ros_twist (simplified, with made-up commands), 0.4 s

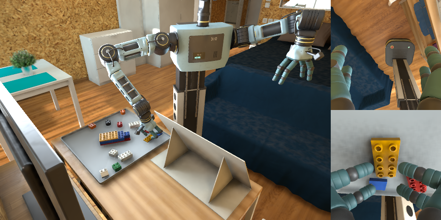R 254 -342 11, -18 22 -96, -78 -63 0, 30, tips 19 -23 109, 19 23 109, -19 23 109, -19 -23 110. L 509 214 393, 0 0 -100, 0 -100 0, 112, tips 19 66 131, 19 -66 131, -19 -66 131, -19 66 131. Base. Camera 1164 -471 733, -83 19 -52, 23 97 -2

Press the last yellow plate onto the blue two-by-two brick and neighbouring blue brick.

right_twist: {linear: {x: 0.000, y: 0.001, z: -0.002}, angular: {x: 0.00, y: 0.00, z: 0.00}}
right_gripper: {position: 0.027}
right_thumb: {thumb_x: 0.000, thumb_y: 0.007, thumb_z: -0.001}
right_index: {index_x: 0.000, index_y: -0.008, index_z: -0.001}
right_middle: {middle_x: 0.000, middle_y: -0.008, middle_z: -0.001}
right_ring: {ring_x: 0.000, ring_y: 0.006, ring_z: 0.000}
left_twist: {linear: {x: 0.000, y: 0.000, z: 0.000}, angular: {x: 0.00, y: 0.00, z: 0.00}}
left_gripper: {position: 0.112}
left_thumb: {thumb_x: 0.000, thumb_y: 0.000, thumb_z: 0.000}
left_index: {index_x: 0.000, index_y: 0.000, index_z: 0.000}
left_middle: {middle_x: 0.000, middle_y: 0.000, middle_z: 0.000}
left_ring: {ring_x: 0.000, ring_y: 0.000, ring_z: 0.000}
cmd_vel: {linear: {x: 0.000, y: 0.000}, angular: {z: 0.000}}
